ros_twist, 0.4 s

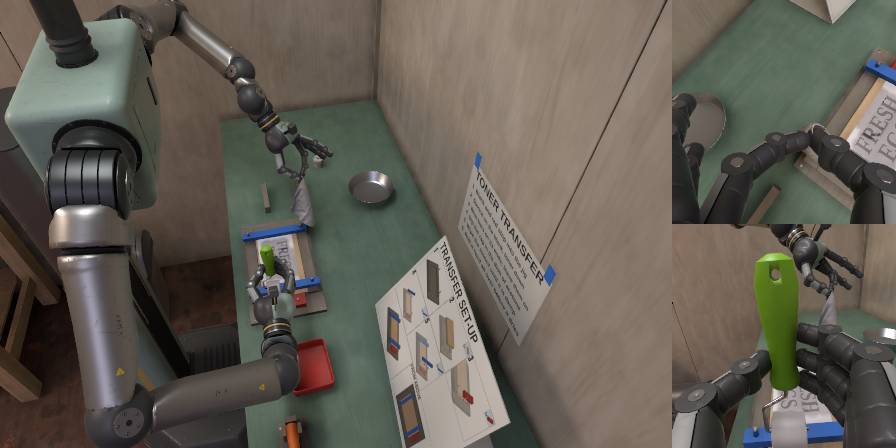R 305 -132 194, 2 100 5, 100 -2 0, 15, tips 0 -18 144, 23 16 146, 0 15 146, -23 16 146. L 437 166 215, 48 -49 -73, -81 -56 -16, 0, tips 0 28 144, 23 -77 145, 0 13 139, -23 -77 145. Base. Camera 343 -834 1108, 11 66 -74, 98 -20 -2

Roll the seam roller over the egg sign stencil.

right_twist: {linear: {x: -0.033, y: 0.186, z: -0.086}, angular: {x: 0.00, y: 0.00, z: 0.00}}
right_gripper: {position: 0.001}
right_thumb: {thumb_x: 0.000, thumb_y: 0.000, thumb_z: 0.000}
right_index: {index_x: 0.000, index_y: 0.000, index_z: 0.000}
right_middle: {middle_x: 0.000, middle_y: 0.000, middle_z: 0.000}
right_ring: {ring_x: 0.000, ring_y: 0.000, ring_z: 0.000}
left_twist: {linear: {x: 0.137, y: 0.072, z: -0.151}, angular: {x: 0.07, y: 0.13, z: 0.82}}
left_gripper: {position: 0.000}
left_thumb: {thumb_x: 0.000, thumb_y: -0.009, thumb_z: -0.005}
left_index: {index_x: 0.000, index_y: 0.000, index_z: 0.000}
left_middle: {middle_x: 0.000, middle_y: 0.013, middle_z: -0.010}
left_ring: {ring_x: 0.000, ring_y: 0.000, ring_z: 0.000}
cmd_vel: {linear: {x: 0.000, y: 0.000}, angular: {z: 0.000}}
